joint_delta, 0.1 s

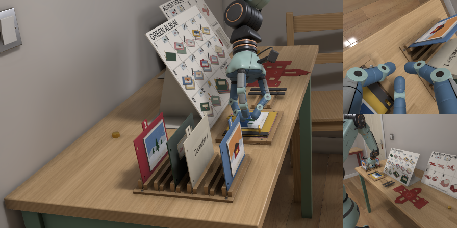R joints -33 33 105 62 36 -49, 354 422 84, -13 61 -78, 89 42 18, 17, tips 0 -16 147, 14 8 147, -14 8 147. Torso joints 243. Base. Camera 107 1459 503, 36 -86 -35, -93 -35 -11

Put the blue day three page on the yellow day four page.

R517503559742523173500t500500500i500500500m500500500
